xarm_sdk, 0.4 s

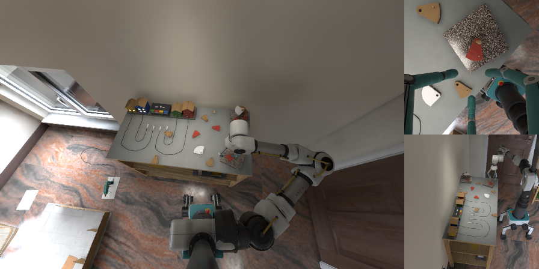R 431 -170 158, 0 1 -100, -100 2 0, 57, tips 0 -35 199, 31 17 199, -30 17 199. Base. Camera 143 -10 965, 46 0 -89, -2 -100 -1
arm.set_servo_cartesian([430.7, -170.0, 158.1, 179.9, 0.8, -91.3])
arm.set_gripper_position(279)
arm.move_thumb(0.0, -35.3, 199.2)
arm.move_index(30.6, 17.5, 199.4)
arm.move_middle(-30.0, 17.3, 199.4)
base.move(0.0, 0.0, 0.0)

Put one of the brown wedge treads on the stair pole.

arm.set_servo_cartesian([410.1, -82.8, 86.6, 180.1, 0.1, -61.5])
arm.set_gripper_position(278)
arm.move_thumb(0.0, -35.1, 199.5)
arm.move_index(30.2, 17.4, 199.4)
arm.move_middle(-29.9, 17.3, 199.5)
base.move(0.0, 0.1, 0.0)
